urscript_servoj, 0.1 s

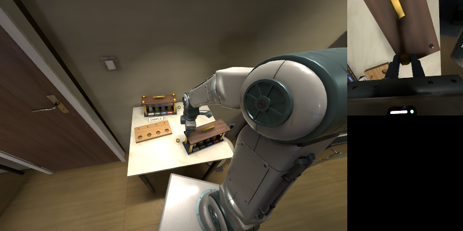R joints -29 9 -1 128 0 44 104, 380 170 154, -1 0 -100, -97 -23 1, 24. Torso joints 503. Base. Head 13 48. Camera 0 167 693, 65 15 -74, 22 -98 0
servoj([-0.5014, 0.1508, -0.0153, 2.2254, 0.0070, 0.7756, 1.8168])
rq_move(200)
set_torso([0.503])
set_base([0.000, 0.000, 0.0000])
set_head([0.2191, 0.8359])

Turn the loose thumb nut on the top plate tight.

servoj([-0.5024, 0.1510, -0.0160, 2.2254, 0.0070, 0.7755, 1.8256])
rq_move(175)
set_base([0.000, 0.000, 0.0002])
